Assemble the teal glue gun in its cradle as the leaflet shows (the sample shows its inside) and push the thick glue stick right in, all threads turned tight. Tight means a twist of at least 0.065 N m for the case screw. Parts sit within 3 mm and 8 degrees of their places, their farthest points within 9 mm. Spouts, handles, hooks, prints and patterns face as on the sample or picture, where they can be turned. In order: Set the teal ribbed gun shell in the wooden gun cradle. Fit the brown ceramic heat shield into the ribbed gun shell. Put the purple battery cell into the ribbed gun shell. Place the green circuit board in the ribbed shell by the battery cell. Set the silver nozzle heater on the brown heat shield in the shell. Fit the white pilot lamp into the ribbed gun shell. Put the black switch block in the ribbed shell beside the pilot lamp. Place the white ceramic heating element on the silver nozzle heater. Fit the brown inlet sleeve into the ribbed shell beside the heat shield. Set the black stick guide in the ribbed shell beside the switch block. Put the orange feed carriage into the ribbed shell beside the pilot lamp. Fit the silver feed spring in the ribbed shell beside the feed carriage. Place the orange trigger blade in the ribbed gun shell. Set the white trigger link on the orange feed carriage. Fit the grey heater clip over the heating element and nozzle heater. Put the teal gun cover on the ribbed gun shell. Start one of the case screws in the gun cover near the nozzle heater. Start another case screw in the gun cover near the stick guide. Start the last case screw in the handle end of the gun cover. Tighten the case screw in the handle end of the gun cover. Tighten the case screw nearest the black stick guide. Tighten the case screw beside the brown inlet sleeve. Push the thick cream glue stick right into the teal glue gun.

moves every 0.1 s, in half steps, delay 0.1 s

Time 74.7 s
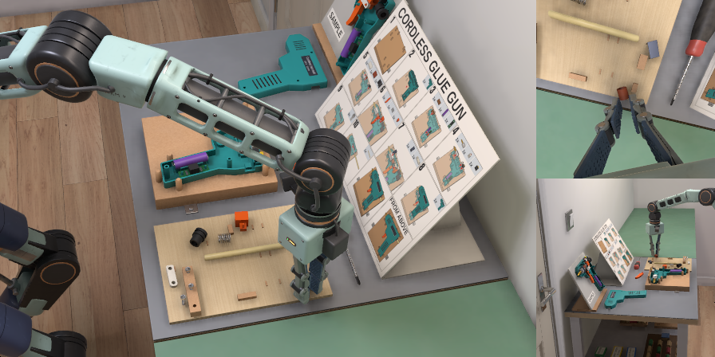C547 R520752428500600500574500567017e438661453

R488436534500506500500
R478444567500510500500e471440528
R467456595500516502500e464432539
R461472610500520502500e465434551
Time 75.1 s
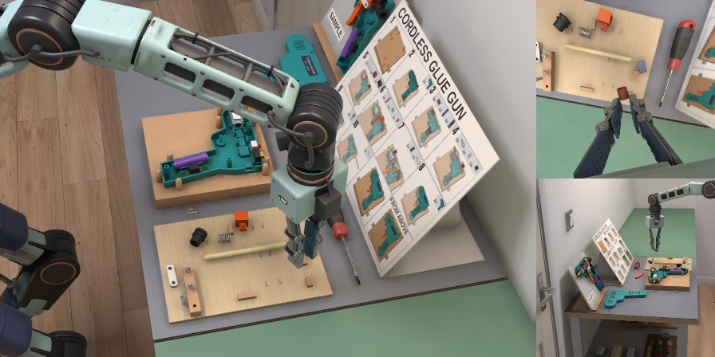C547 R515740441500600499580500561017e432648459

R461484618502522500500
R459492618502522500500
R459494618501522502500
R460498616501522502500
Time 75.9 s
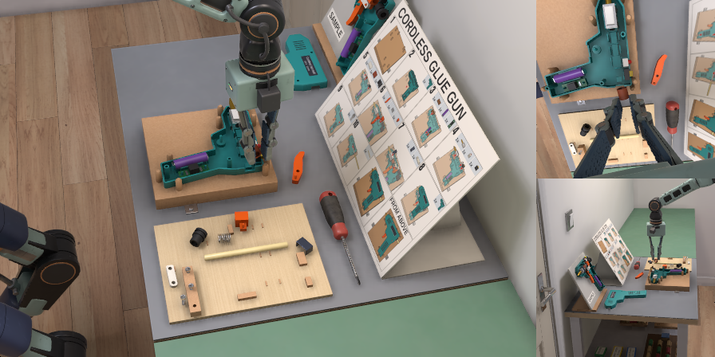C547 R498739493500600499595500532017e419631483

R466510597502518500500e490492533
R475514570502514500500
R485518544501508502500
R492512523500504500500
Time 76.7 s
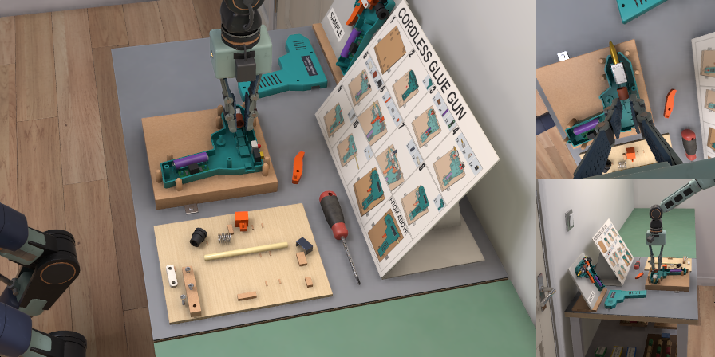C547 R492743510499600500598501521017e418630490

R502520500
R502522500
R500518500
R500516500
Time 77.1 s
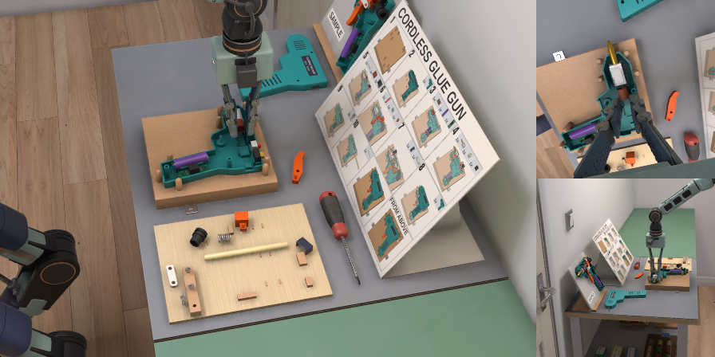C547 R493747510499600500598501521017e420632490

R500514500
R500508500
hold
hold
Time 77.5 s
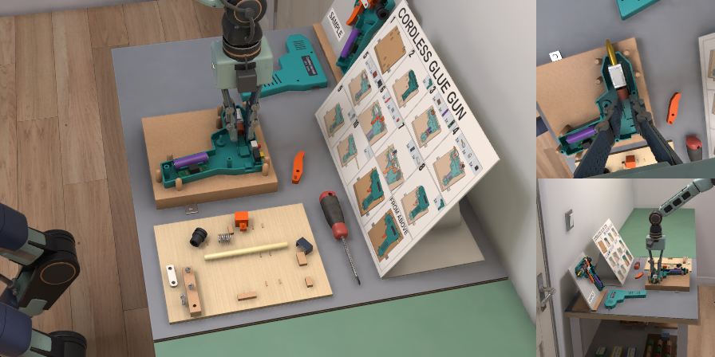C547 R493749510499600500598501521017e421632490

R500502498500500500510
R500502498500500500504
hold
hold
R500494502
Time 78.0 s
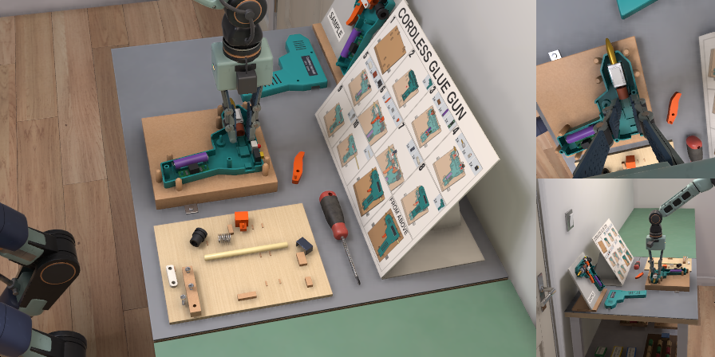C547 R493749510499600500598501521021e421632490

R500482502
R500472500
R498466500
R496470483500492500500
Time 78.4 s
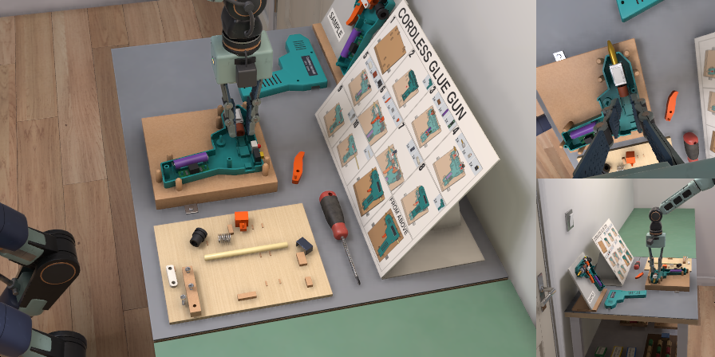C547 R492744510500600500598500521021e418631490

R488480454500478500500
R479488423500464500515
R474488403500452500500
R470488392500446500500
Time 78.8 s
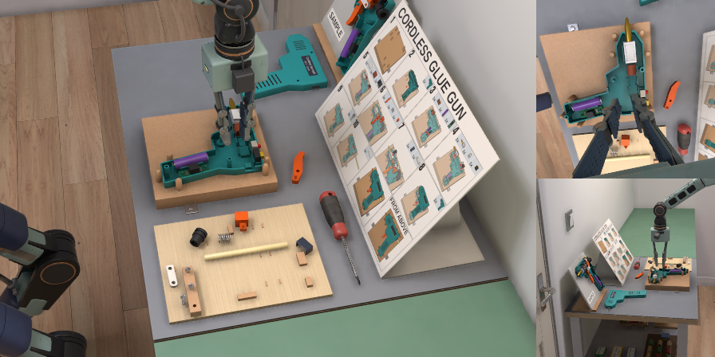C547 R488740495500600500589500545032e413626483

R468494385500444500500
R468502385500444502500
R467510387500442502500e480496448
R470522394500446500500
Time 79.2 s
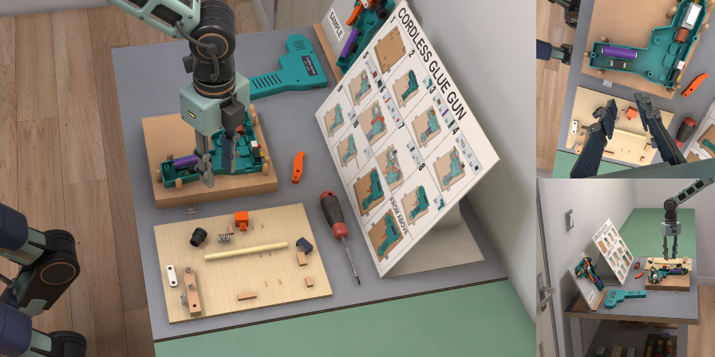C547 R481740470500600501563500578036e407624472

R474534410498456500500
R482540438498468500500
R490542465498482501500
R497530485
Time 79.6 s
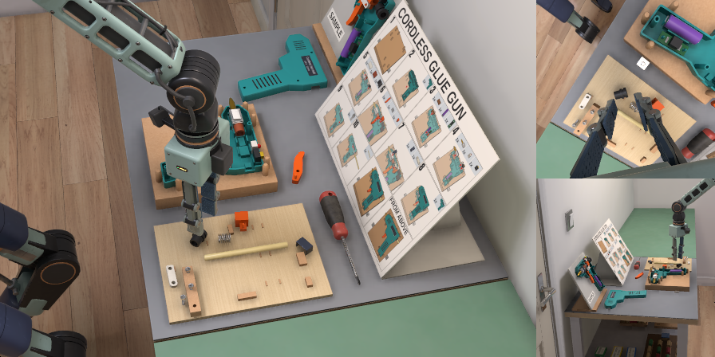C547 R477748455500600500541500591036e407626465

R501514496500498500500
R500502500
hold
hold
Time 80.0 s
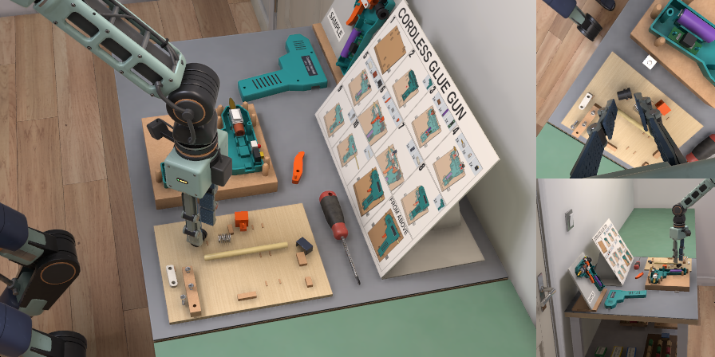C547 R477750455500600501541500591036e408626464

hold
R500512500
R500524500
R500528500
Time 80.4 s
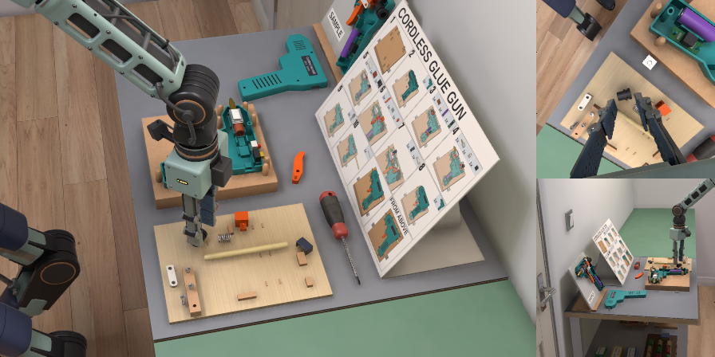C547 R477753455500600500541500591036e409627464

R500522500
R498512500
R498504500498500500486
R500500500
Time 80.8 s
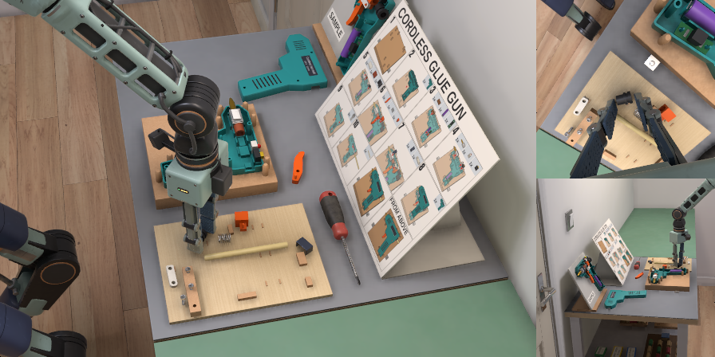C547 R477756455500600500541500591035e411628463

hold
hold
hold
R500500500500500500494
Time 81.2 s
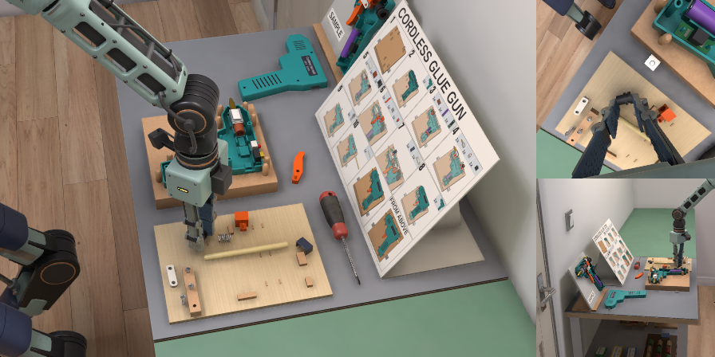C547 R477756455500600500541500591026e411628464

hold
hold
R500488500
R500476500
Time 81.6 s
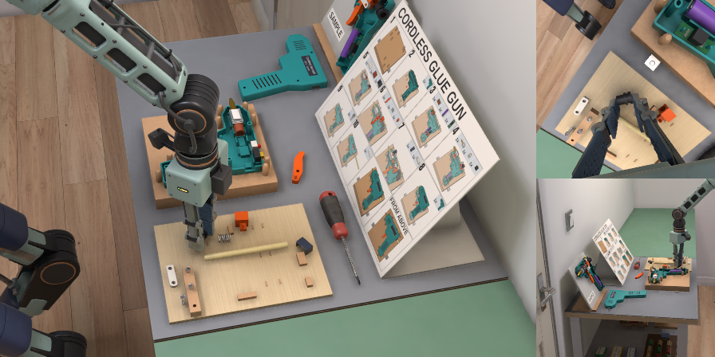C547 R477755455500600500541500591026e410628464

R500468500
R501464502501504502500
R507452514502526500500
R512446528500550500500
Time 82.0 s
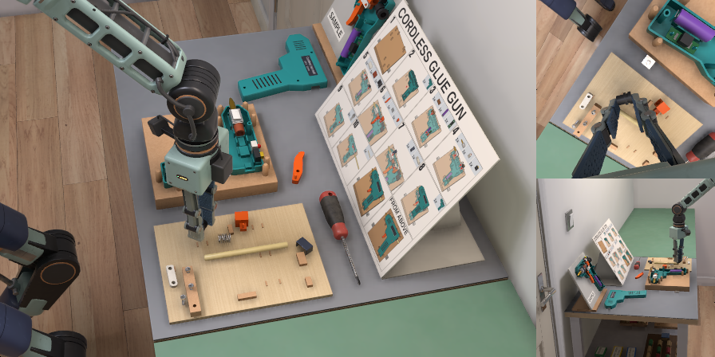C547 R478746456500600500548500588026e407625466

R517454539500572500500
R522468546500590502500
R523480549500596502500
R523488549500596500500e512502526
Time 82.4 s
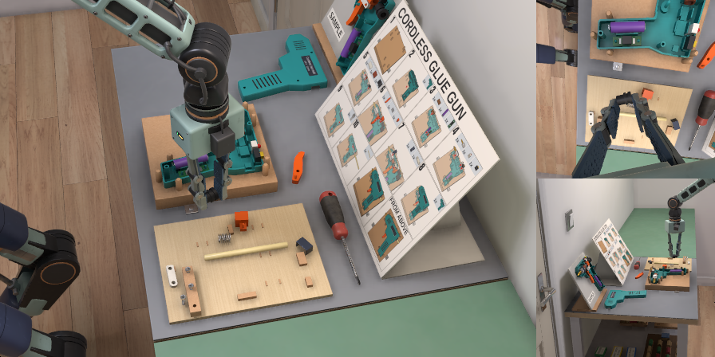C547 R482738466499600500590501543026e407624474

R523494549500596498500e513504524
R522498546500596498500
R522502546500596500500
R522502546500596500500
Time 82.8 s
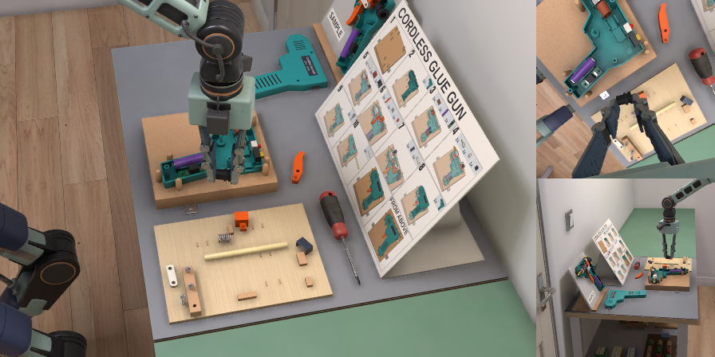C547 R487738476499600500596500472026e410625480

R522506546500596500500
R522508546500596498500
R521510542500592498500
R519510540500584500500
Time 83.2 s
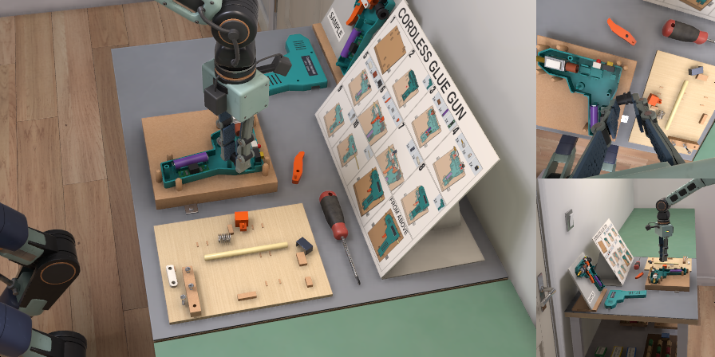C547 R492739486500600500553500415026e414628488

R516514535500564500500
R514516528500542500500
R506510516500520500500
R503502505500506498500
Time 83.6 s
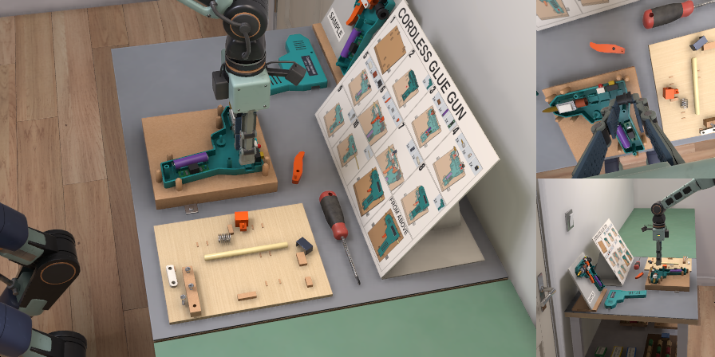C547 R494742492499600500522500402026e417630493

hold
R498500500500500500500
R498502500
R500512498
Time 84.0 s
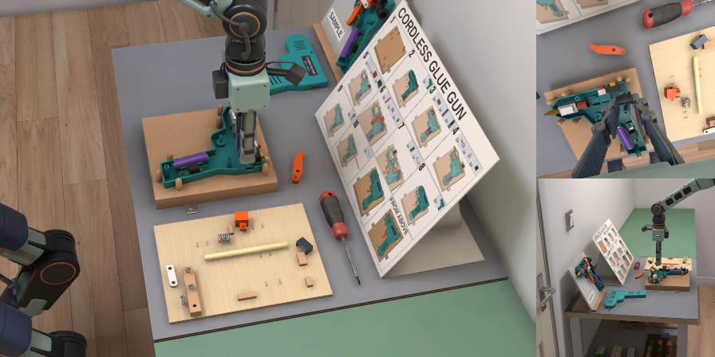C547 R494742492500600500521500402026e417630493

R500522498
R500526500500502500500
R500522500
R500518500
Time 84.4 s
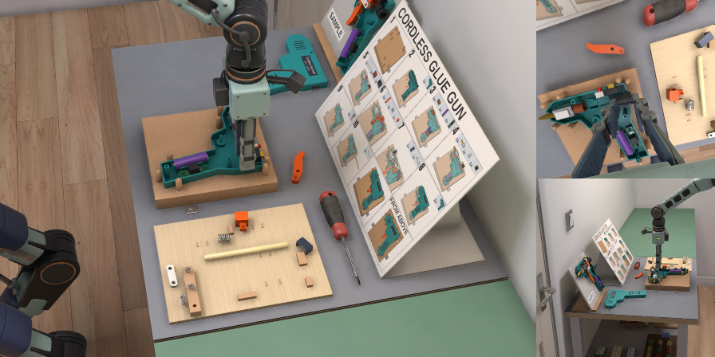C547 R494747492500600500520500402026e419632493

R500516500
hold
hold
R500508500
R500504500
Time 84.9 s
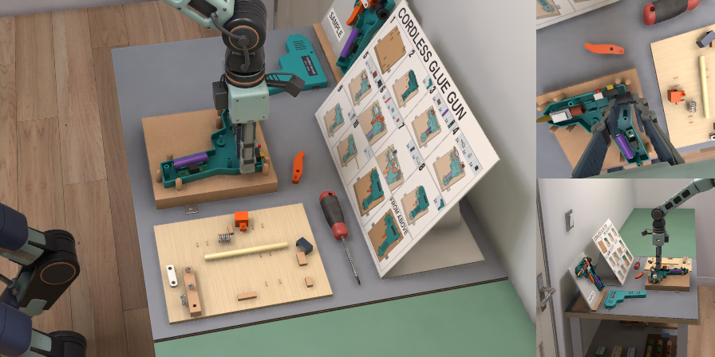C547 R494748492500600500520500402026e419632494

hold
R500504498
hold
R502504500
hold
R501504502
R500504502
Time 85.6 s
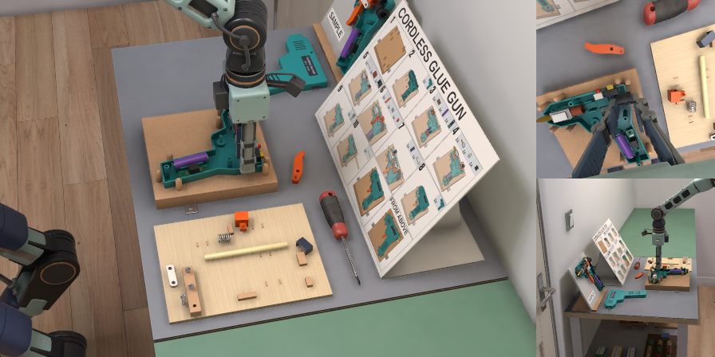C547 R495748492500600500520500402026e419632494

hold
R498504501
hold
R496504499
R499504498
hold
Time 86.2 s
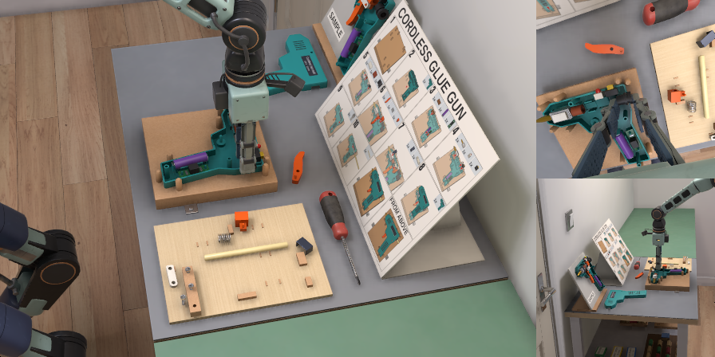C547 R494748492501600500520500402026e419632494

R500504498
hold
R500504500
R500508500
R500510500
hold
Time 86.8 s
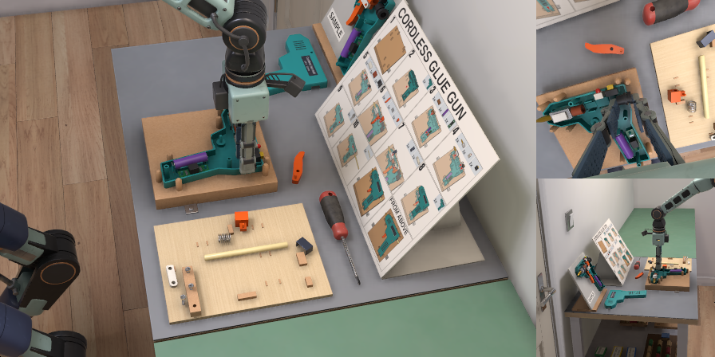C547 R494748492500600500520500402026e419632494

R500512500
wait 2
R500504500
R500496500
hold
R500496500
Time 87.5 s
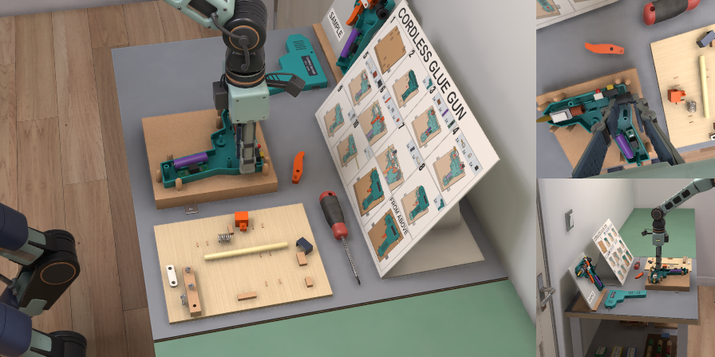C547 R494747492500600500520500402026e419632494

hold
hold
R500506500500498502500
R500514500
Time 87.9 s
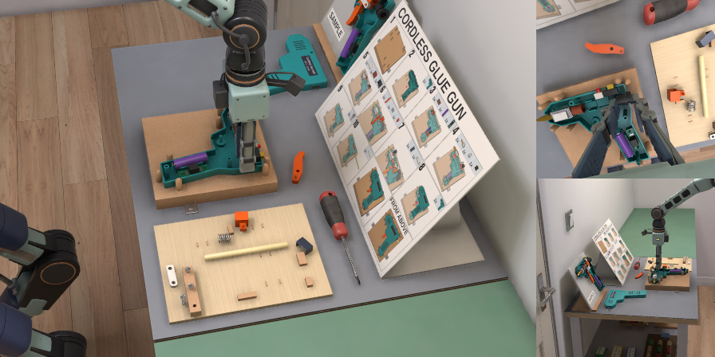C547 R494748492499600500521500402026e420632494

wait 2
R500506500
R500504500
hold
R500504498
hold
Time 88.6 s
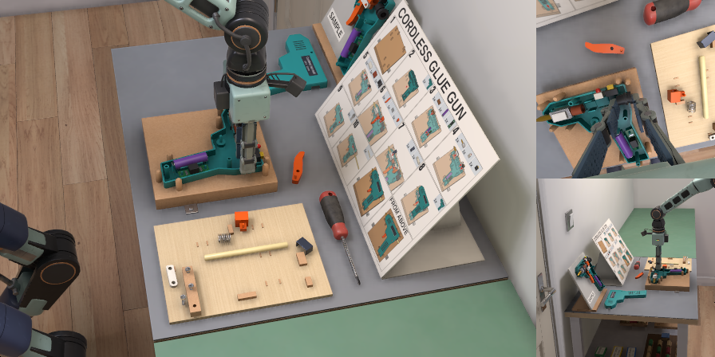C547 R495748492499600500521500402026e420632494

R502504499
R502504500
R501504502
R499504504
R497504503
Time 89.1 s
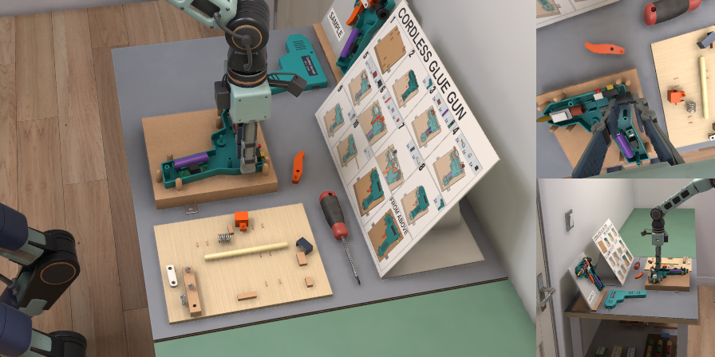C547 R495748492499600499521500402026e420632494

R496504501
R494504499
hold
R497504497
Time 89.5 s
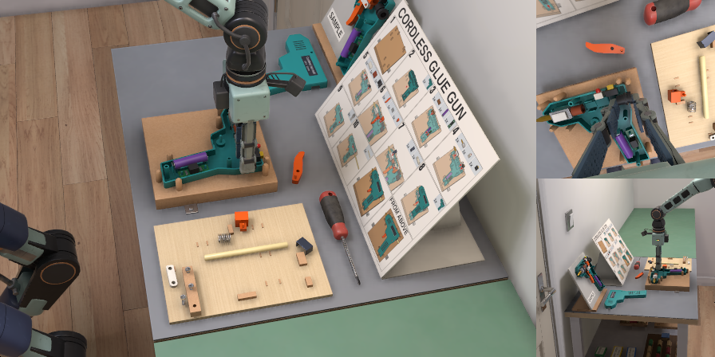C547 R494748492500600500521500402026e419632494

R499504496
R501504496
R500504498
R500504500
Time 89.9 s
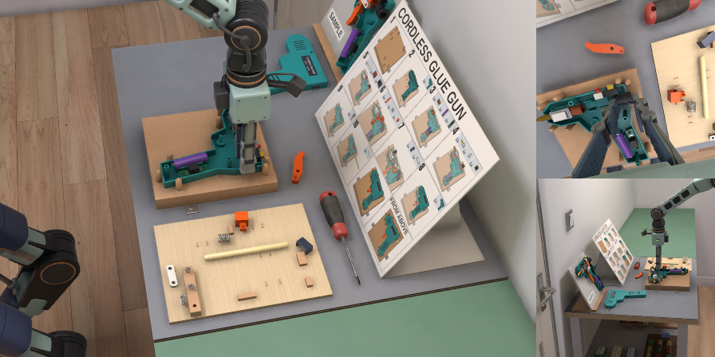C547 R494748492499600500521500402026e420632494

R500508500
R500510500
R500512500
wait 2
R500504500
R500498500
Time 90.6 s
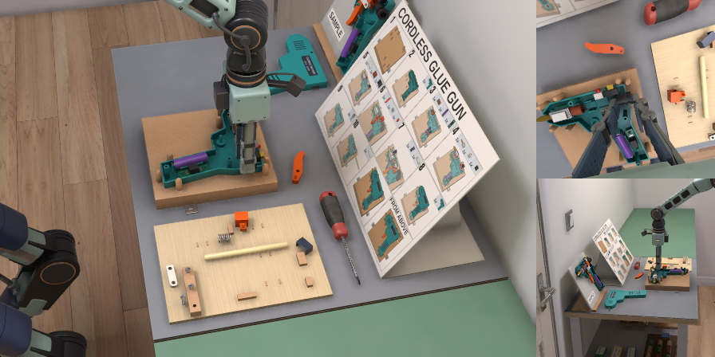C547 R495748492499600500521500402026e420632494

R500496500
R500496502
hold
R500502500
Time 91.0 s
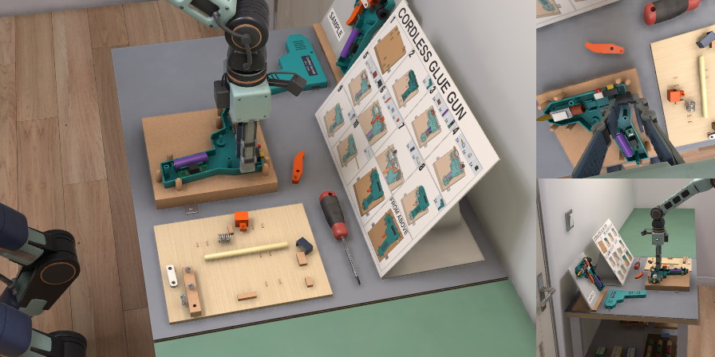C547 R495747492499600500521500402026e420632494

R500506500
R498508500
R498508500
R500508500
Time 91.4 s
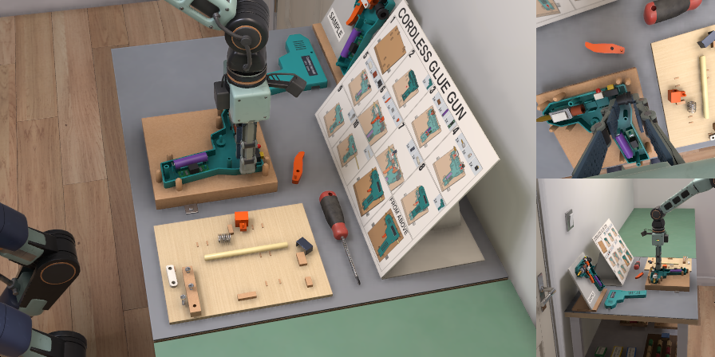C547 R494748492499600500521500402026e420632494

hold
hold
hold
R500500500500500500510
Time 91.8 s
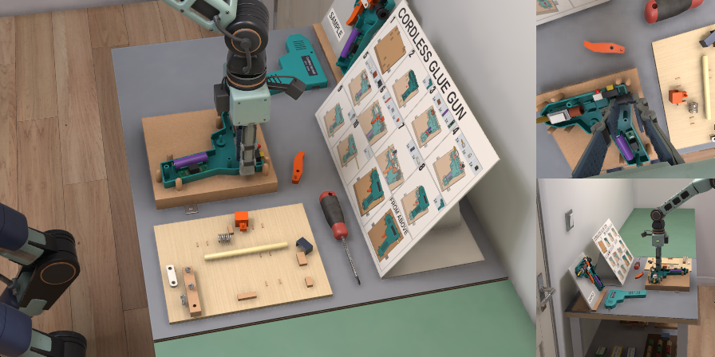C547 R494749492499600500521500402026e420633494

R500500500500500500504
R500498500
R500488500
R500478500
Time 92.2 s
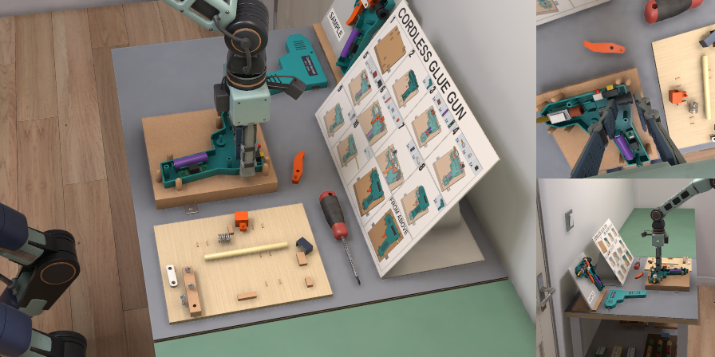C547 R494749492499600500521500402030e420632494

R500468500
R499464504500496500500
R497474522500468500500
R494486542500438500493
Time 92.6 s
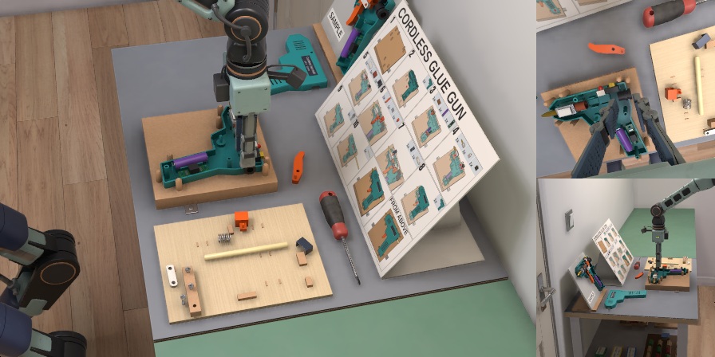C547 R494742492499600500525500403030e417630494

R492492558500416500500
R490492566502402500500
R490498568500398500500
R490502566500400500500e503502497
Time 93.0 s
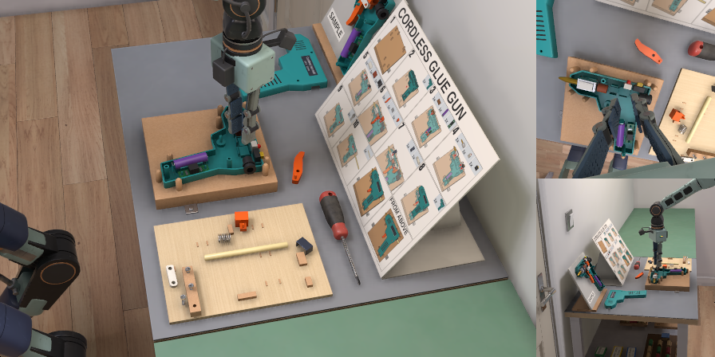C547 R492740505499600500579500439023e416629495

R488508567502402500500
R490510559502410500500
R493508548500428500500
R496506532500450500500
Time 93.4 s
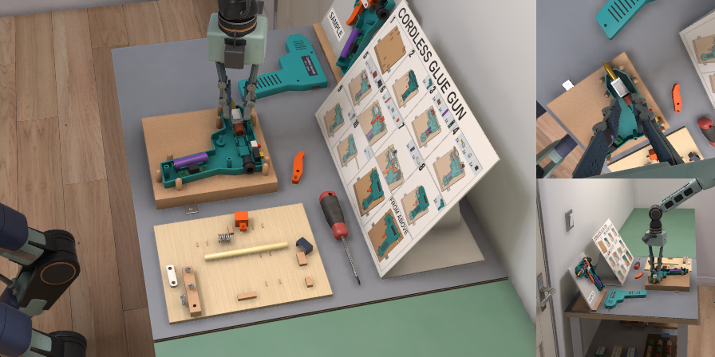C547 R490742519500600499600500506023e417630495

R498504516502474500500
hold
hold
R498508500
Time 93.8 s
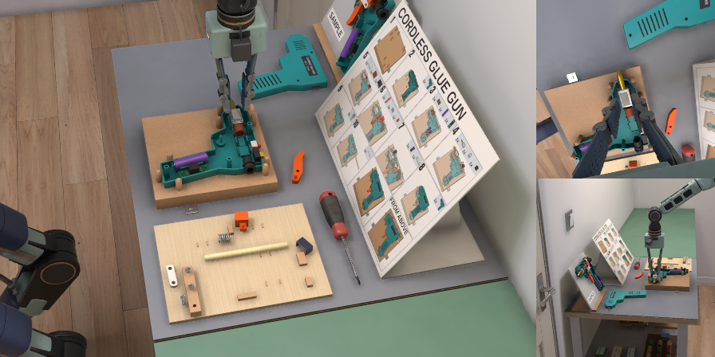C547 R490742522500600500597500523023e418631495

R498516500
R500520500
R500518500
R500510498
